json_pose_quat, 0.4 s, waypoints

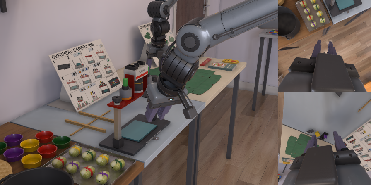R 468 -304 982, 10 -16 -98, 90 44 2, 58. L 376 422 1076, 33 -46 -83, -81 -58 0, 25. Base. Camera 266 1311 1480, 16 -92 -35, -99 -17 0
{"right": {"position": [0.468, -0.304, 0.982], "rotation": [0.086, 0.529, 0.843, -0.040], "gripper": 0.058}, "left": {"position": [0.376, 0.422, 1.076], "rotation": [0.134, 0.850, -0.437, 0.261], "gripper": 0.025}, "base": [0.000, 0.000, 0.000]}

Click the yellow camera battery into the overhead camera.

{"right": {"position": [0.461, -0.399, 0.873], "rotation": [0.196, 0.459, 0.861, -0.098]}}
